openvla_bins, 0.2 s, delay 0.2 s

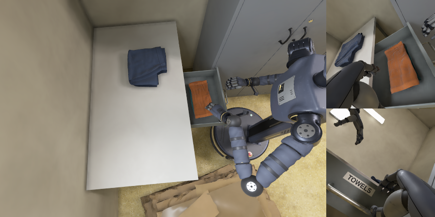R 497 -158 1400, -85 29 44, -50 -22 -84, 34, tips 15 21 125, 21 71 126, 4 69 126, -13 71 122, -28 70 109. L 334 34 1171, -3 31 95, 41 87 -28, 96, tips 15 12 123, 21 -106 124, 4 -106 125, -12 -107 122, -28 -104 102. Base. Camera 2025, -2 -33 -94

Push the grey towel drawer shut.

123 129 129 127 127 130 48 128 128 127 128 125 127 128 129 127 128 125 128 128 128 128 128 128 128 128 128 128 255 128 128 128 128 128 128 128 128 128 128 128 128 128 128 128 128 128 128
